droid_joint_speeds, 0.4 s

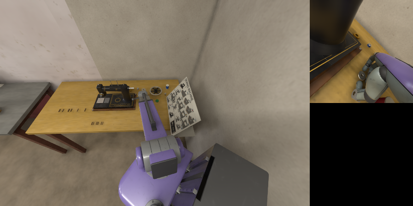R joints 41 68 61 -2 -31 3, 519 -397 797, 0 0 -100, 73 -69 0, 14, tips 17 24 104, 17 71 105, 7 36 87, -9 32 78, -18 32 70. Torso joints 697. Base. Head -55 52. Camera -1 109 1670, 35 -50 -79, -82 -58 0

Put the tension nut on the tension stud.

[0.00, 0.00, 0.002, 0.00, 0.00, 0.00, 0.98, 0.001, 0.016, -0.001, 0.002, -0.015, -0.002, 0.000, 0.000, 0.000, 0.000, 0.000, 0.000, 0.000, 0.000, 0.000, 0.000, 0.000, 0.000, 0.000, 0.00, 0.00]
